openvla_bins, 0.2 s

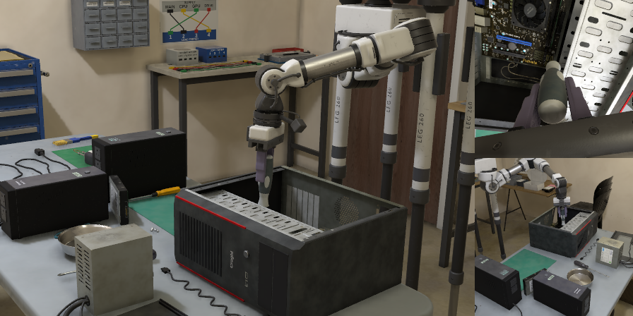R 62 40 1646, -7 97 23, -40 19 -90, 31. Base. Camera 731, 1 -96 -28

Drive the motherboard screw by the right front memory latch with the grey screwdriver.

129 128 129 122 213 151 50 128 128 128
